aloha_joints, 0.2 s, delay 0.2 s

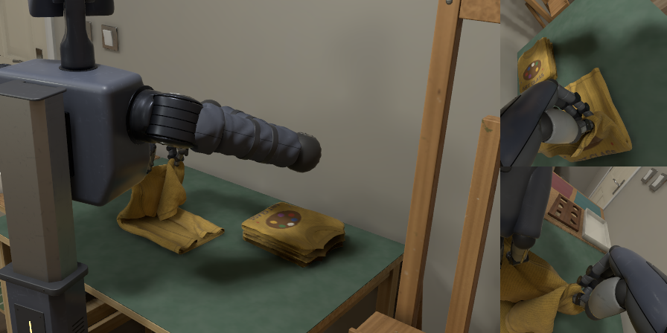R joints 63 40 -77 119 61 -49 14, 446 3 174, 5 17 -98, 43 89 18, 0, tips 15 34 124, 22 50 126, 3 48 126, -12 47 122, -27 49 110. L joints 39 27 -51 136 65 -99 -11, 301 43 173, 5 18 -98, 10 98 19, 0, tips 17 -45 124, 23 -59 126, 5 -53 126, -12 -48 122, -28 -50 109. Torso joints 737. Base. Camera -1030 -872 858, 85 37 -38, 41 -91 3
[0.687, 0.477, -0.893, 2.376, 1.139, -1.734, -0.195, 0.00, 0.017, -0.045, 0.124, 0.023, -0.059, 0.126, 0.005, -0.053, 0.126, -0.012, -0.048, 0.122, -0.028, -0.050, 0.109, 1.104, 0.706, -1.337, 2.077, 1.072, -0.854, 0.247, 0.00, 0.015, 0.034, 0.124, 0.022, 0.050, 0.126, 0.003, 0.048, 0.126, -0.012, 0.047, 0.122, -0.027, 0.049, 0.110, 0.737, 0.000, 0.000, 0.000]

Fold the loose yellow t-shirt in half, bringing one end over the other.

[0.756, 0.365, -1.097, 2.316, 1.004, -1.731, -0.089, 0.00, 0.021, -0.085, 0.098, 0.019, -0.033, 0.114, 0.005, -0.039, 0.118, -0.012, -0.048, 0.122, -0.027, -0.051, 0.109, 1.005, 0.863, -1.340, 2.122, 1.091, -0.678, 0.133, 0.00, 0.021, 0.077, 0.100, 0.018, 0.024, 0.112, 0.005, 0.034, 0.118, -0.012, 0.047, 0.122, -0.027, 0.050, 0.110, 0.738, 0.000, 0.000, 0.000]
